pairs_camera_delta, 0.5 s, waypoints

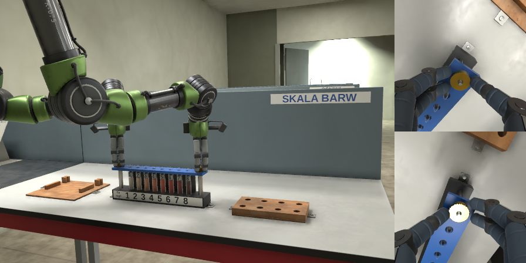R 8 103 1073, 4 99 12, 10 12 -99, 26, tips 0 -23 146, 12 21 147, -12 21 146. L -262 99 1184, 4 99 12, -15 -11 98, 25, tips 0 22 146, 12 -20 147, -12 -20 147. Base. Camera 363, -4 -99 -12

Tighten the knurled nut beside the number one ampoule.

R: position x=+1 y=-2 z=+1 rotation rx=-1.2 ry=-44.9 rz=-5.3 grip=-3 thumb thumb_x=+0 thumb_y=+3 thumb_z=+0 index index_x=+0 index_y=+0 index_z=+0 middle middle_x=+0 middle_y=+0 middle_z=+0 | L: position x=+0 y=-1 z=+1 rotation rx=-0.7 ry=-29.3 rz=-3.1 grip=-1 thumb thumb_x=+0 thumb_y=-1 thumb_z=+0 index index_x=+0 index_y=+0 index_z=+0 middle middle_x=+0 middle_y=+1 middle_z=+0 | base forward=+0 left=+0 turn_left=+0.0
